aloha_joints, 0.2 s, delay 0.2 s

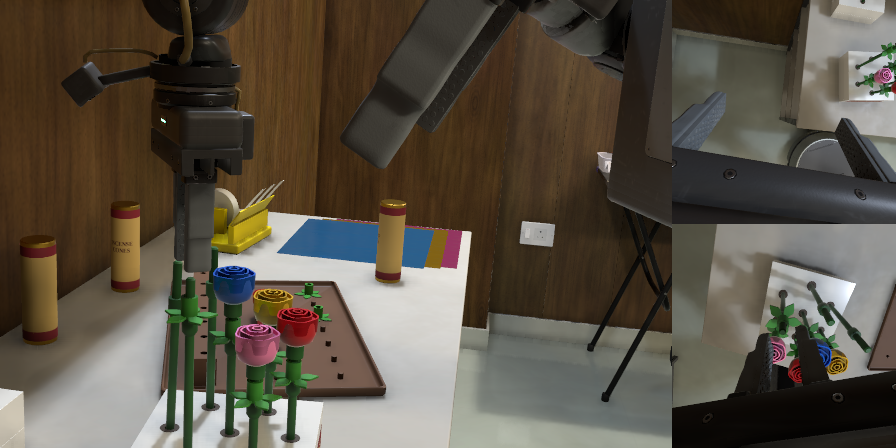R joints 114 -9 -121 65 -67 36 -27, 590 -3 255, 0 0 -100, 21 -98 0, 24. L joints -30 128 49 122 -56 15 134, 509 312 408, 45 -22 -87, -45 -89 0, 110. Torso joints 783. Base. Camera 617 683 451, -20 -95 -24, -98 19 6
[-0.517, 2.235, 0.863, 2.132, -0.983, 0.262, 2.341, 1.00, 1.982, -0.151, -2.119, 1.140, -1.173, 0.621, -0.476, 0.22, 0.783, 0.000, 0.000, 0.000]

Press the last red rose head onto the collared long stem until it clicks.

[-0.515, 2.236, 0.864, 2.133, -0.984, 0.263, 2.343, 1.00, 2.038, 0.054, -2.060, 1.392, -1.200, 0.538, -0.313, 0.46, 0.782, 0.000, 0.000, 0.000]
